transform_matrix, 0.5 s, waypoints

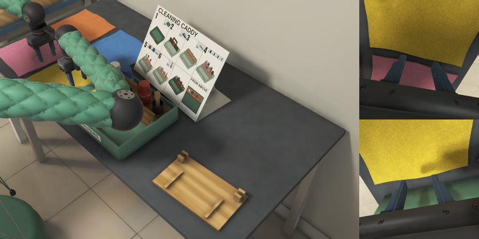R 607 -140 871, 0 0 -100, 100 -4 0, 49. L 615 83 872, 0 0 -100, -100 4 0, 52. Base. Camera -30 -1273 1929, 51 46 -72, 67 -74 0
right matrix: 0.043 0.999 0.002 0.607 0.999 -0.043 -0.001 -0.140 0.000 0.002 -1.000 0.871; gripper: 0.049
left matrix: -0.044 -0.999 0.003 0.615 -0.999 0.044 -0.004 0.083 0.004 -0.003 -1.000 0.872; gripper: 0.052
base: 0.000 0.000 0.000

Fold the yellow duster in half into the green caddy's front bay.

right matrix: 0.044 0.999 -0.001 0.606 0.999 -0.044 -0.011 -0.140 -0.011 0.000 -1.000 0.817
left matrix: -0.043 -0.999 -0.003 0.615 -0.999 0.043 0.002 0.083 -0.002 0.003 -1.000 0.817
